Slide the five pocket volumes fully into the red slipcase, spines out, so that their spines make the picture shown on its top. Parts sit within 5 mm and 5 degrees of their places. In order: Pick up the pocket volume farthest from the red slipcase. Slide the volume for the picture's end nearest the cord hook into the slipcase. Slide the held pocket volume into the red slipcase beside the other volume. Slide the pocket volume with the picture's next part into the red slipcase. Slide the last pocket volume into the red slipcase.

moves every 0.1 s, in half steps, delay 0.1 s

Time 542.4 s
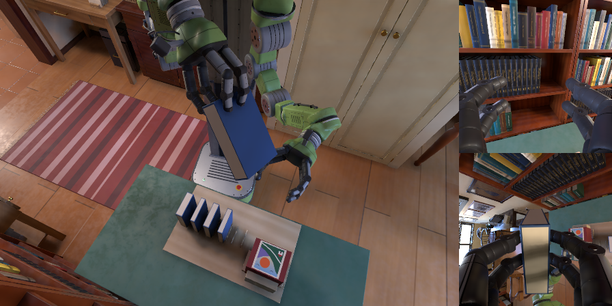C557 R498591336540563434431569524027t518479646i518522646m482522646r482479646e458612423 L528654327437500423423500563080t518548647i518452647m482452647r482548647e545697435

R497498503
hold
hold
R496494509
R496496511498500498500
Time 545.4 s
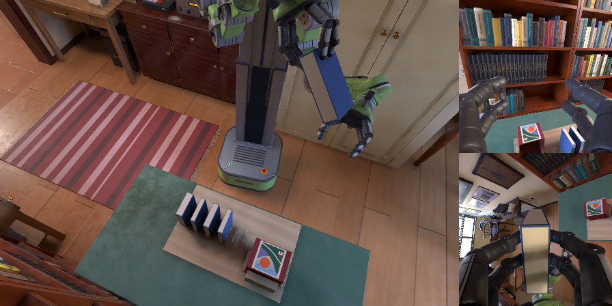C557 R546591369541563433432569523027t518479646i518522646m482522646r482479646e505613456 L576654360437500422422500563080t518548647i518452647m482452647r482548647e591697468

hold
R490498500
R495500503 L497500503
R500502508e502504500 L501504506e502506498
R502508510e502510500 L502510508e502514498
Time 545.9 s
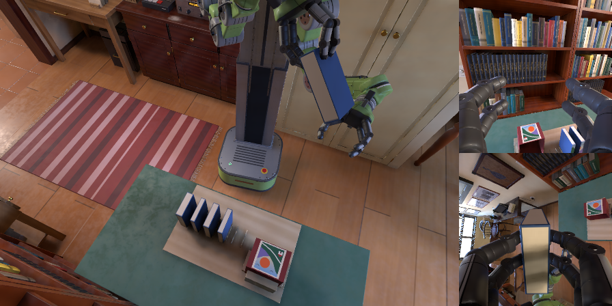C557 R545592369541563434432569523027t518479646i518522646m482522646r482479646e505614456 L575654359437500422422500563080t518548647i518452647m482452647r482548647e591697468

R502516508e500518498 L501516506e501520496
R499522506e499526496 L499524504e501526496
R497530505e499534496 L497532503e499534496
R495538503e499540496 L494538501e500540498
R495544503e499546496 L497544503e500542500
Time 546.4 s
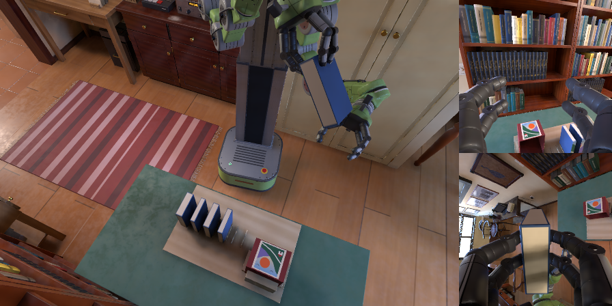C557 R546598369541563434432569523027t518479646i518522646m482522646r482479646e505621456 L576661360437500422422500563080t518548647i518452647m482452647r482548647e591705468

R497548505e499550496 L499548504e500546502
R497548507e499552496 L499550504e500548500
R500546508e500550498 L499548504e500548498
R497544507e499546496 L499546504e500548498
R497544505e499546496 L499546504e500548498
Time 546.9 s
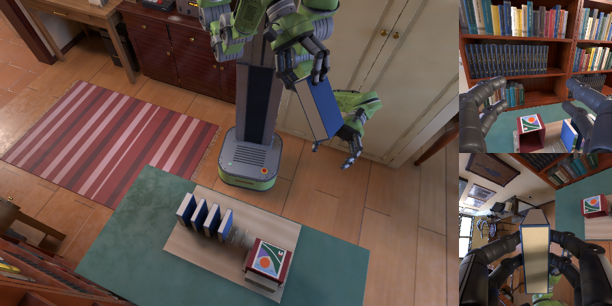C557 R546611369541562433432569523027t518479646i518522646m482522646r482479646e505634456 L576674360437500422422500563080t518548647i518452647m482452647r482548647e591717469

R497542505e499544496 L497544505e502546498
R497542505e500544498 L497542503e502544498
R497542505e499544496 L498542502e502544498
R497542505e499546496 L499542504e502544498
R497542507e501546496 L499544504e500546498
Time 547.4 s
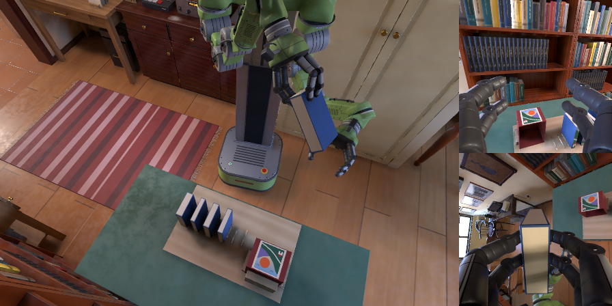C557 R545624369541563434432569523027t518479646i518522646m482522646r482479646e505646456 L576686360437500422422500563080t518548647i518452647m482452647r482548647e591729469

R497540507e500544498 L499542504e502546498
R499542504e500544498 L499544504e502546498
R499540504e500542498 L499540504e502544498
R497542505e499546496 L497542503e500544498
R497540507t500527487i500460477m500460477r500538479e499544496 L497542503e500544498
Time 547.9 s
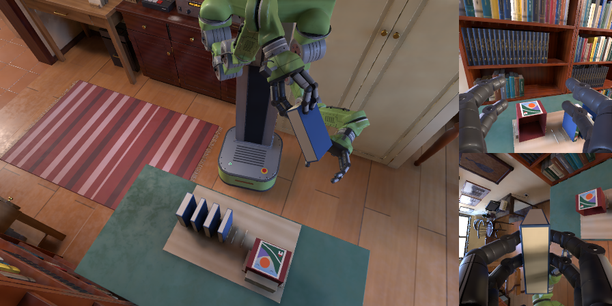C557 R546635369541563434432569523027t518479646i518522646m482522646r482479646e505658456 L576698360437500422422500563080t518548647i518452647m482452647r482548647e591741469

R497540505e499542496 L498542502e500544498
R497538505e500540498 L499540504e502542498
R497538505e500540498 L499538504e502542498
R497542505e499544496 L499542504e500544498
R497540505e501544496 L498542502e502544498
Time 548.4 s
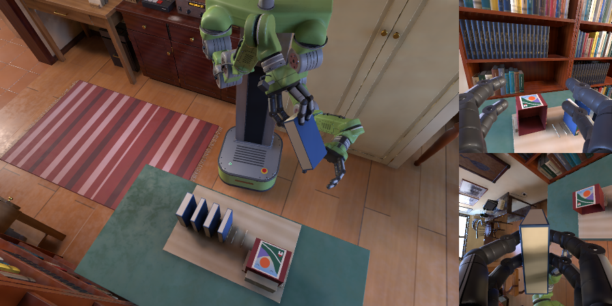C557 R545646369541563434432569523027t518479646i518522646m482522646r482479646e505669456 L576709360437500422422500563080t518548647i518452647m482452647r482548647e591752469

R497538505e501542496 L498540502e500542498
R499536504e500540498 L497536503e500540498
R499538506e500540498 L499538504e500540498
R497540507e500542498 L499540504e500542498
R497538505e499540496 L499540504e502542498
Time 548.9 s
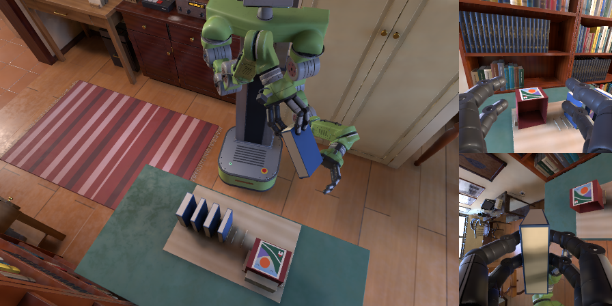C557 R545657369541563434432569523027t518479646i518522646m482522646r482479646e505680456 L576720360437500422422500563080t518548647i518452647m482452647r482548647e591763469

R497540505e499542496 L498540502e500542498
R499536504e499540496 L498538502e502540498
R499538504e501540496 L498538502e500540498
R497536505e500540498 L499538504e500540498
R497538505e500540498 L499538504e500542498
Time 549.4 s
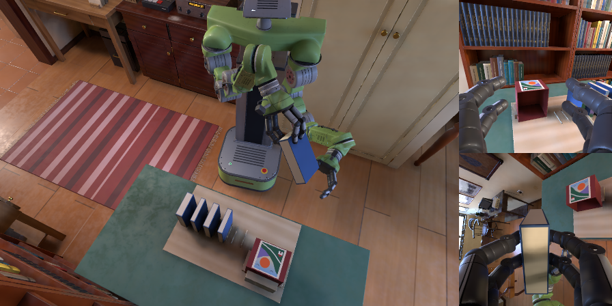C557 R546668369541563434432569523027t518479646i518522646m482522646r482479646e505691456 L576731360437500422422500563080t518548647i518452647m482452647r482548647e591774469

R497536505e500538498 L498538502e502542498
R499536504e501540496 L497538503e500540498
R499536504e501540496 L497538503e500540498
R497536505e500538498 L499536504e500540498
R497534505e500538498 L498536502e502538498
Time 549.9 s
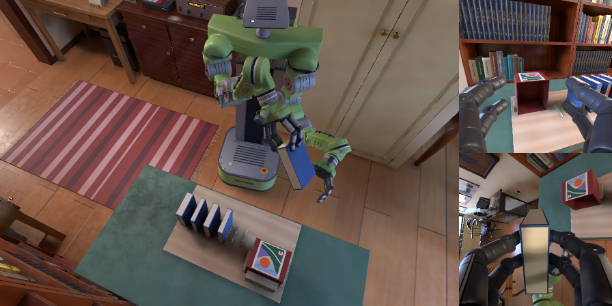C557 R546679369541563434432569523027t518479646i518522646m482522646r482479646e505701456 L576742360437500422422500563080t518548647i518452647m482452647r482548647e591785469

R497534505e500538498 L498534502e500536498
R499534504e501538496 L498536502e500536498
R499532504e500536498 L499534504e502536498
R499526504e500530498 L499528504e501534496
R497520505e498524500 L498520502e503530493
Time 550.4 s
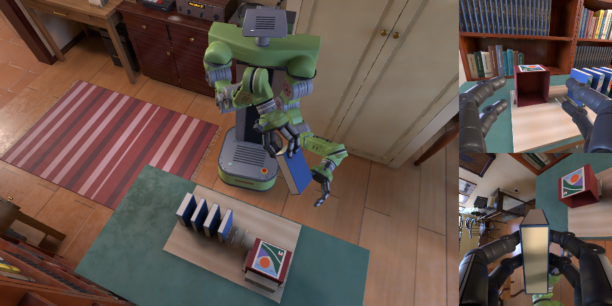C557 R546688369541563434432569523027t518479646i518522646m482522646r482479646e505710456 L576751360437500422422500563080t518548647i518452647m482452647r482548647e591794468

R497514505e498516498 L498514502e503522493
Re500510498 Le501512496
hold
hold
hold
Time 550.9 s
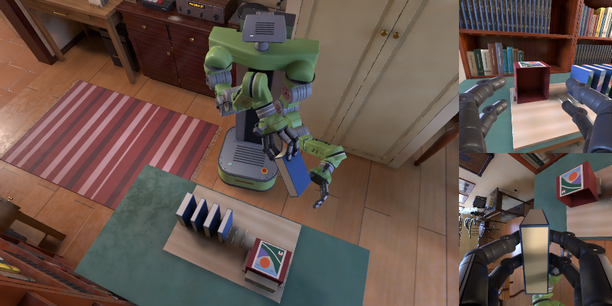C557 R545691369541563434432569523027t518479646i518522646m482522646r482479646e505713456 L576754360437500422422500563080t518548647i518452647m482452647r482548647e591797468

hold
L454520494518490500500t500494500i500504500m500504500r500496500
L409540485535482503500t500489500i500510500m500510500r500490500
L382546487537476502500t500488500i500511500m500511500r500489500
L379544491533474499500t500489500i500512500m500512500r500489500
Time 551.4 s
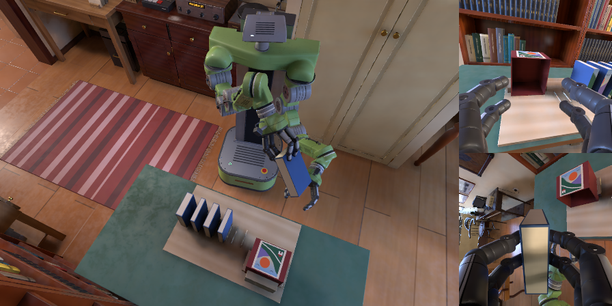C557 R545691369541563434432569523027t518479646i518522646m482522646r482479646e505713456 L561761357445514418416488553062t518538647i518460647m482460647r482540647e585796470

L378542496523474495500t500489500i500512500m500512500r500488500
L377538500515476495500t500493500i500508500m500508500r500492500
L375532507505478495500t500492498i500512497m500512497r500488497
L372526513497482495500t500498500i500502500m500502500r500498500
L371518518488486492500t500496500i500506499m500506499r500494499
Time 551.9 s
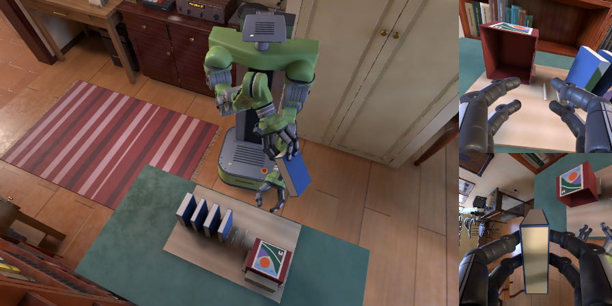C557 R545691369541563434432569523027t518479646i518522646m482522646r482479646e505713456 L531771356464526410407486534035t518526646i518475646m482475646r482525646e574796474

L372512524482492494500t500488497i500518495m500518495r500482495
L373508530477498497500t500498500i500503500m500503500r500497500
L378506533473504498500t500503501i500496501m500496501r500504501
L381502536469510499500i500490503m500490503r500510503
L390500538469514499500
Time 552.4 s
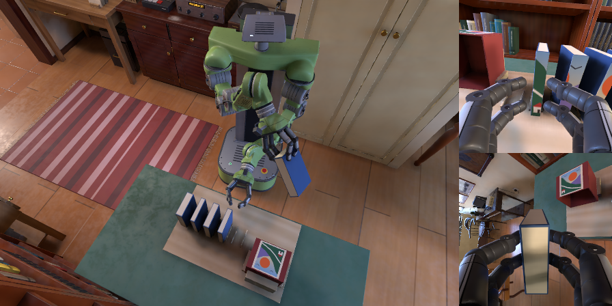C557 R545691369541563434432569523027t518479646i518522646m482522646r482479646e505713456 L499773362465508407406496534031t518524646i518477646m482477646r482523646e564801475

L428500528480510500500
hold
hold
L502498502
hold
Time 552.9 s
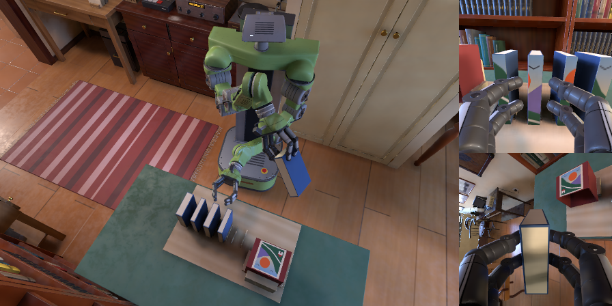C557 R545691369541563434432569523027t518479646i518522646m482522646r482479646e505713456 L489772365461500408408500539034t518525646i518475647m482475647r482525647e562803475

hold
L502500502
L504500499
hold
hold
hold
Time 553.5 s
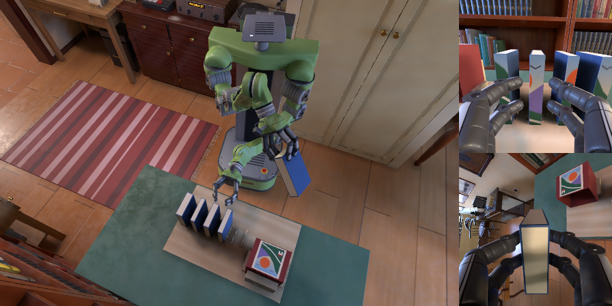C557 R545691369541563434432569523027t518479646i518522646m482522646r482479646e505713456 L490773365461500408408500539034t518525646i518475647m482475647r482525647e562803475

L492496490
L485494477
L483496467
L483498467
L485498467
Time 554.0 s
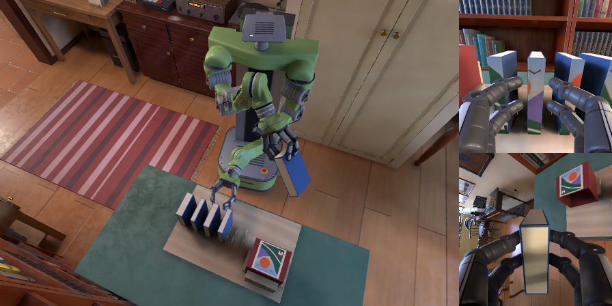C557 R545691369541563434432569523027t518479646i518522646m482522646r482479646e505713456 L487772358462500408408500538034t518525646i518475647m482475647r482525647e558801470

L485498470
L492498481
hold
hold
hold
Ri500461478m500461479
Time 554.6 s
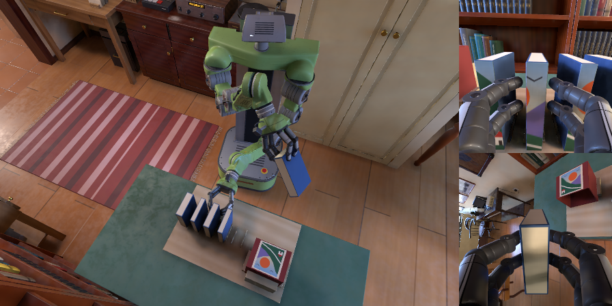C557 R545691369541563434432569523027t518479646i518522646m482522646r482479646e505713456 L485772354461500408408500539034t518525646i518475647m482475647r482525647e556799467

Lt500497500i500503500m500503500r500497500
Lt500495500i500505500m500505500r500495500
hold
Lt500495500i500505500m500505500r500495500
Lt500495500i500505500m500505500r500495500
Lt500499500i500505500m500505500r500495500
Lt500494498i500509497m500509497r500492497
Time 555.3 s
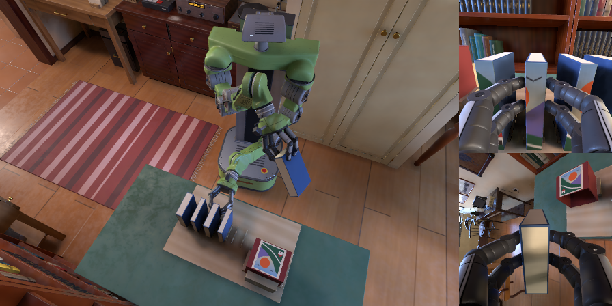C557 R545691369541563434432569523027t518479646i518522646m482522646r482479646e505713456 L485772354461500408408500539023t518520647i518481647m482481647r482520647e556799467

Lt500483492i500524489m500524489r500477489
Lt500473486i500536479m500536479r500463479
Lt500471485i500538477m500539477r500461477
hold
Lm500538478
hold
L503490512
L509482525
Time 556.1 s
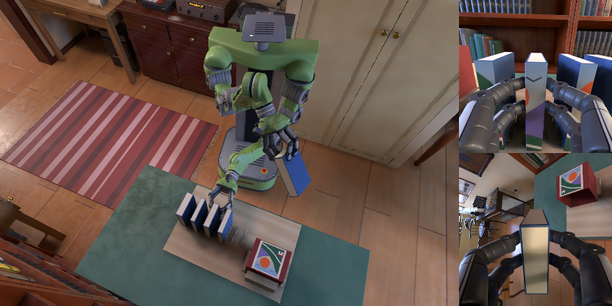C557 R545691369541563434432569523027t518479646i518522646m482522646r482479646e505713456 L485772354461500408408500539019t518518646i518482646m482482646r482518646e556799467

L519478549502500500500
L530480571
L535484585502500498500
L539486586
L544488572502498500500
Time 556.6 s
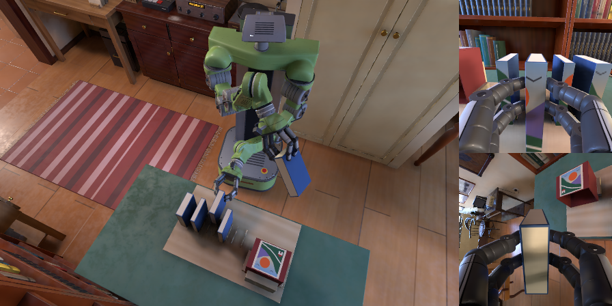C557 R545691369541563434432569523027t518479646i518522646m482522646r482479646e505713456 L492768372461503408408500539019t518518646i518482646m482482646r482518646e564802478

L552492552504498499500
L567492518
L582494490502500500500
L587494469502500500500
L588496454
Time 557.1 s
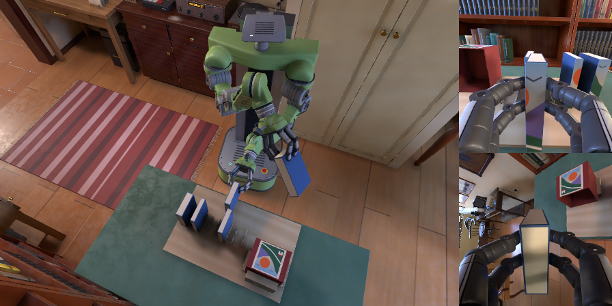C557 R545691369541563434432569523027t518479646i518522646m482522646r482479646e505713456 L510768375461507408408500539019t518518646i518482646m482482646r482518646e574803486

L584496443500498500500
L579498438
L575496432
L575496431
L575498431
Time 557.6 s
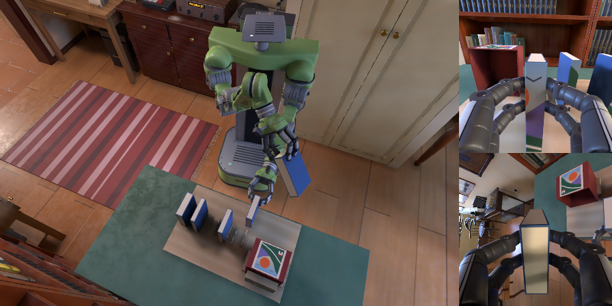C557 R545691369541563434432569523027t518479646i518522646m482522646r482479646e505713456 L531768358462507408408499538019t518517646i518482646m482482646r482517646e576801480

L570496436
L544496460
hold
R497496507
hold
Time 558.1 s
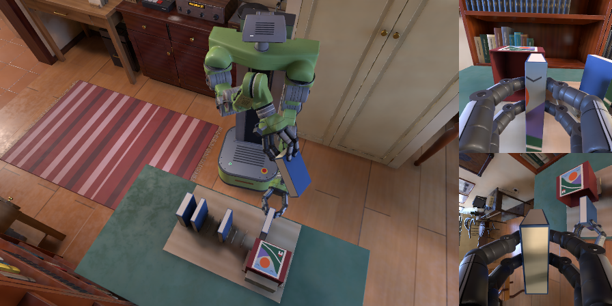C557 R545691369541563434432569523027t518479646i518522646m482522646r482479646e505713456 L541768348462507408408499538019t518517646i518482646m482482646r482517646e577800473

hold
hold
L498498502
L497498505
hold
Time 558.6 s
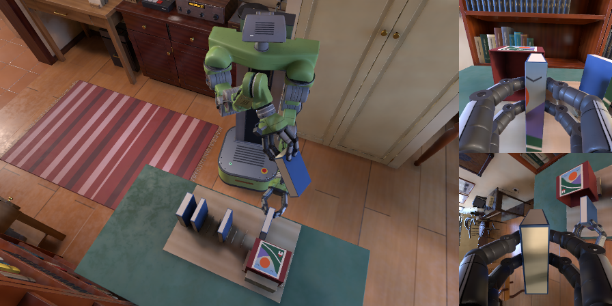C557 R546691369541563434432569523027t518479646i518522646m482522646r482479646e505713456 L541768348462507408407499538019t518517646i518482646m482482646r482517646e577800473

hold
hold
hold
L494498491
L490500482
L487502476
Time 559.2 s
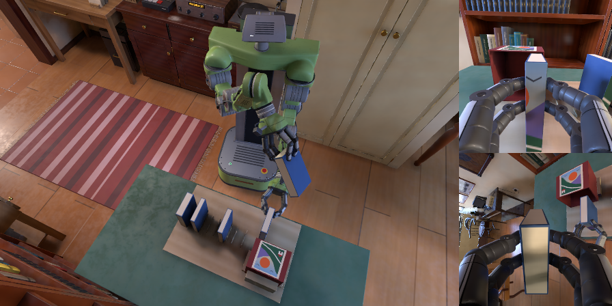C557 R546691369541563434432569523027t518479646i518522646m482522646r482479646e505713456 L540768347462507408407499538019t518517646i518482646m482482646r482517646e576800472

L487500476
L488498480
L490496484
L491494486
L490494484
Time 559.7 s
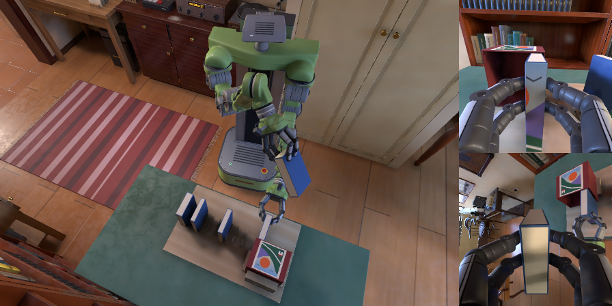C557 R545691369541563434432569523027t518479646i518522646m482522646r482479646e505713456 L538769341462507408407499538019t518517646i518482646m482482646r482517646e575798466

L488500480496502501500
L485502477492500502500
L482506475491500504500
L480506472491500504500
L478504466493500504500
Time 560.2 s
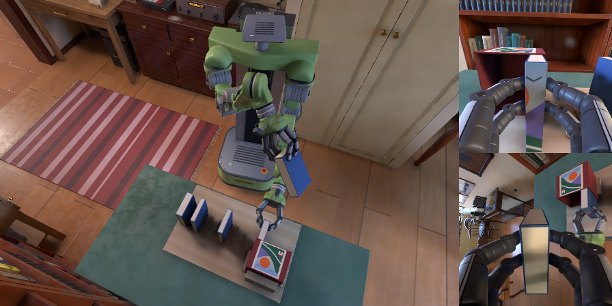C557 R545691369541563434432569523027t518479646i518522646m482522646r482479646e505713456 L534770334462503408408500538019t518517646i518482646m482482646r482517646e573798461

L479500460494500501500
L478498456r500463479
L479498458496502501500
L486498474
hold
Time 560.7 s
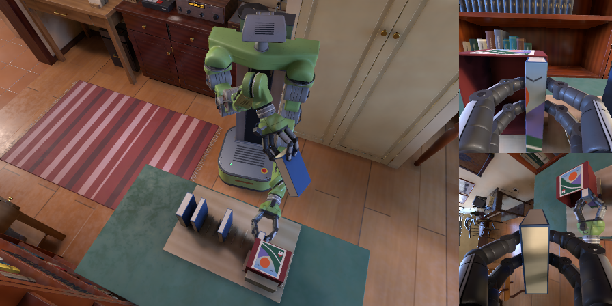C557 R545691369541563434432569523027t518479646i518522646m482522646r482479646e505713456 L529771323461499408408500539019t518518646i518482646m482482646r482518646e570795452

hold
hold
hold
hold
L498496502500500500500t500485494i500521491m500521491r500480492
Lt500501500i500501500m500501500r500499500
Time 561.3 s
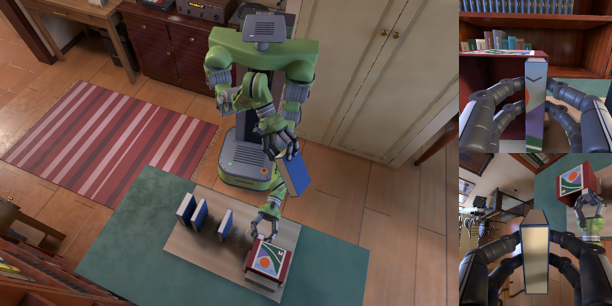C557 R545691369541563434432569523027t518479646i518522646m482522646r482479646e505713456 L529771322461499408408500539019t518518646i518482646m482482646r482518646e570795452

Li500499500m500499500r500501500
Lt500501500i500499500m500499500r500501500
Lt500501500i500499500m500499500r500501500
Lt500502500i500498500m500498500r500502500
Lt500509500i500491500m500491500r500509500
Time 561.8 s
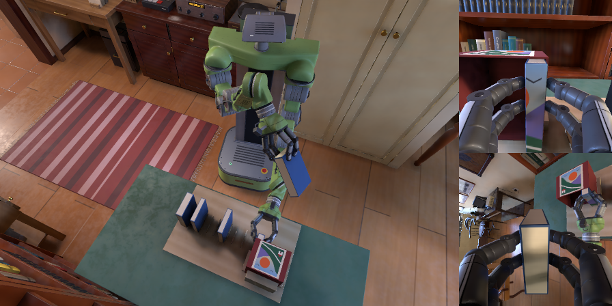C557 R545691369541563434432569523027t518479646i518522646m482522646r482479646e505713456 L529771322461499408408500539026t518521646i518479647m482479646r482521646e570795452

Lt500510500i500490500m500489500r500510500
Lm500492500
hold
hold
hold
L505496521
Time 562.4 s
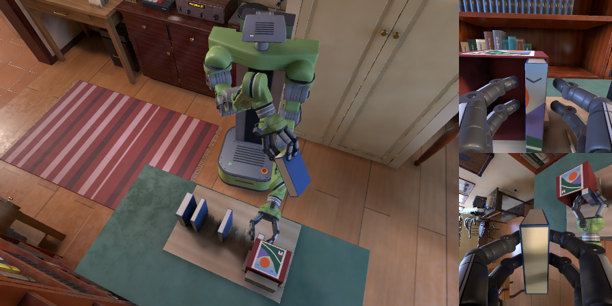C557 R545691369541563434432569523027t518479646i518522646m482522646r482479646e505713456 L529771322461499408408500539045t518531646i518469647m482469647r482531646e570795452

L519490551
L536480570
L548472571496500499500
L562462560491500498500
L580450546487502497500
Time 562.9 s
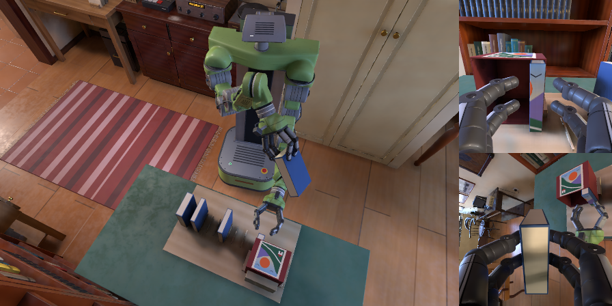C557 R546691370541563434432569523027t518479646i518522646m482522646r482479646e505713456 L537767336461498408408501539045t518531646i518469647m482469647r482531646e575800464

L590436540484502493500
L591430542481502490500
L586424549479504490500
L582422556477504489500
L577420561477504487500
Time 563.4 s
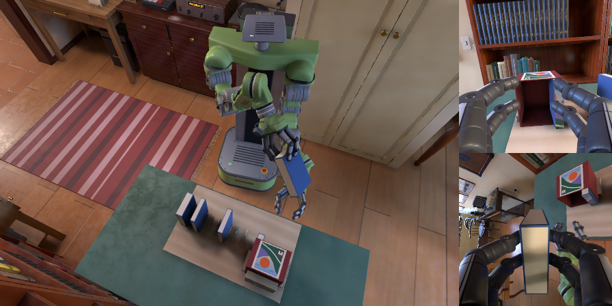C557 R546691369541563434432569523027t518479646i518522646m482522646r482479646e505713456 L559751347458487410409513540045t518531646i518469647m482469647r482531646e583801469

L570420567476504485500
L563418572474506483500
L553418576471506480500
L538416582468506476500
L519414586468504474500
